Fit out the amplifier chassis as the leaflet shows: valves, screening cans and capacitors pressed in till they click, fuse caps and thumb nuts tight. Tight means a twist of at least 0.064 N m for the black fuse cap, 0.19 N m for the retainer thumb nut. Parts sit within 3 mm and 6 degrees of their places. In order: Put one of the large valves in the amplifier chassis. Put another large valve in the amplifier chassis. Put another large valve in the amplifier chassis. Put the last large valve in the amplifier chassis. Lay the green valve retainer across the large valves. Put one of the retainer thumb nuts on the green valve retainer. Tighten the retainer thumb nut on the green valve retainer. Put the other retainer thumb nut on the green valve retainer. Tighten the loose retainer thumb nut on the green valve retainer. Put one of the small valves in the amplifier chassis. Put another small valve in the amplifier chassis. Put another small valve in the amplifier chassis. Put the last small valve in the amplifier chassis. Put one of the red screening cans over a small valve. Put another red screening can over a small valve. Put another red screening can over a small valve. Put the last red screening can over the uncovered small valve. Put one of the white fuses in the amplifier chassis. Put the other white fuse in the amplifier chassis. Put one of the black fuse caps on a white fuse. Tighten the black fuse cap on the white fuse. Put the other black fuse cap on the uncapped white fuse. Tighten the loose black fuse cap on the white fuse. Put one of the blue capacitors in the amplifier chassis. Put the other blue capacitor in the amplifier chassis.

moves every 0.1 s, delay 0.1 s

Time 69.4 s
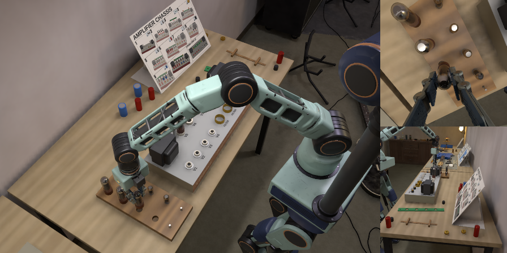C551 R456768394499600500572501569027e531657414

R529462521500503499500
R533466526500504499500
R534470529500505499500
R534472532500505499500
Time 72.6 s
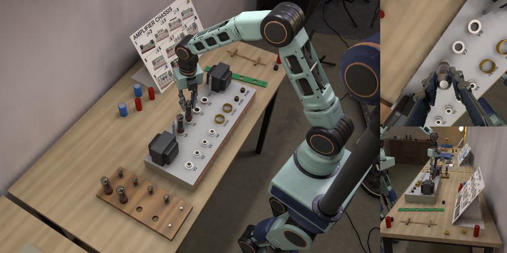C551 R498759486500600500593500537027e561637449

R501508500
R500508500
R500508500
R500506500
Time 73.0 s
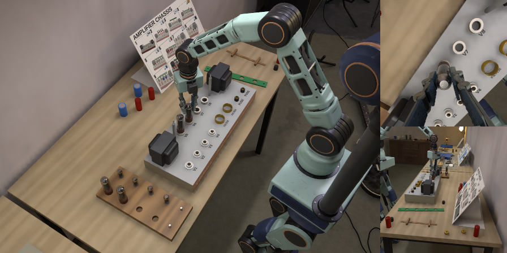C551 R498762486500600500593500537027e559639450

R500506500
hold
hold
R500501500
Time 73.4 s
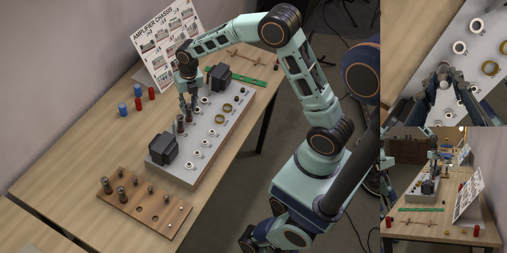C551 R498762486499600500593501537027e559639450

R500498500
R500497500
hold
hold
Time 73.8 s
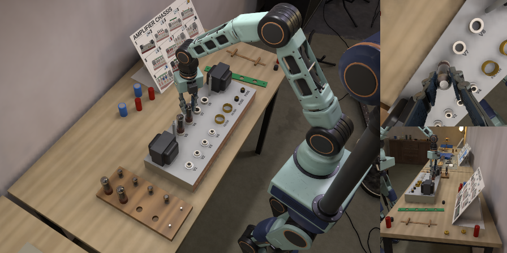C551 R498762486499600500593501537027e559639450

R500497500500500500514
R500497500500500500512
hold
hold
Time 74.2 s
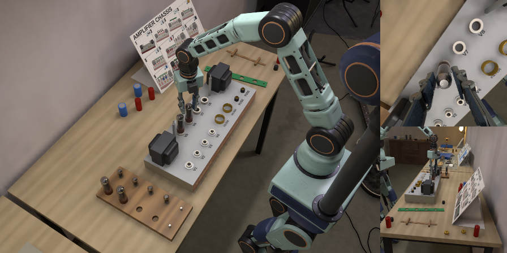C551 R498762486499600500593501537040e560638449

R500495500
R500484499
R500474499
R500469500
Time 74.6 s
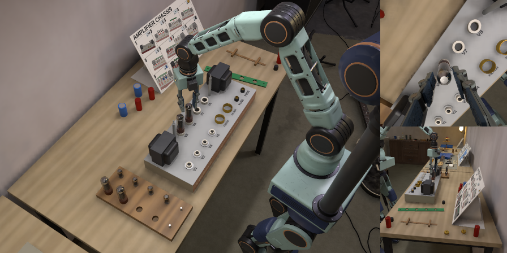C551 R498757486499600500593501537040e561637449

R500471500
R500478500
R500488500
R500495500
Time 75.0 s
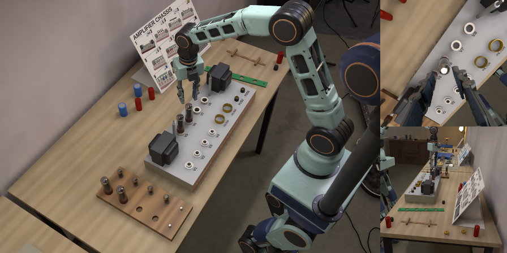C551 R498746486499600500593501537040e565633445

R500499500
hold
hold
B504500505
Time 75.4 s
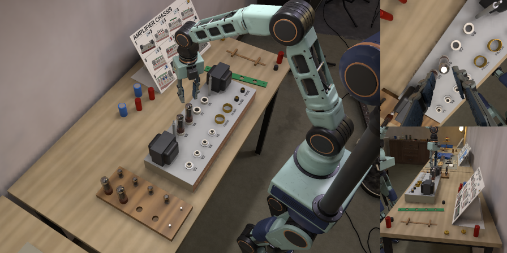C551 R498745486500600500593500537040e565633445

B515498519
R499501500 B528497537
B537496549
B538497551
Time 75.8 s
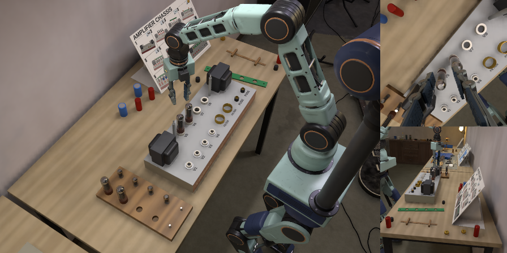C551 R487745483499600500590501544040e559633447

B531497541
B518498524
hold
hold
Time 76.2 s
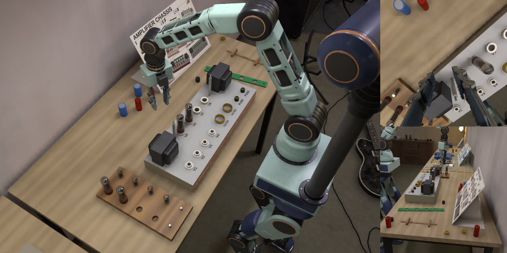C551 R471745478500600500585500553040e545633450

hold
hold
hold
hold
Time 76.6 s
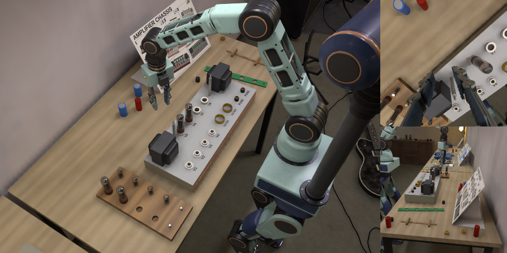C551 R472745478500600500585500553040e546633450

R496501490500499500504
R490503479500497500500
R485504467500496500500
R481505459500495500500
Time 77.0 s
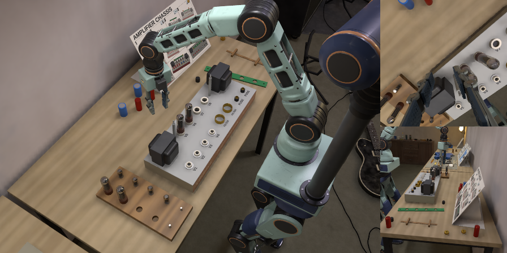C551 R469746472500600500583500555044e544633448

R480505455500494500500
R479506454500494500500
R479506453500495500500
R479506453500495500500
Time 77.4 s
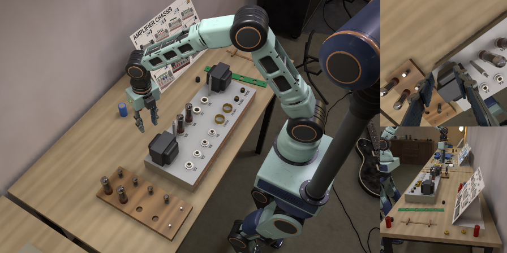C551 R462748454500600500579500562044e539636443

R479506453500494500500
R479507454500494501500
R479510455500494501500
R480513456500494500500
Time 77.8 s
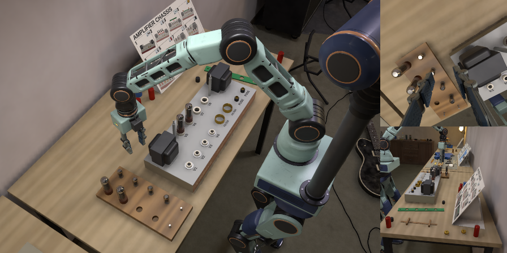C551 R451751431500600500573500569044e531640435

R480515455500495500500
R480516456500495501500
R483515462500495501500
R486514469499496501500
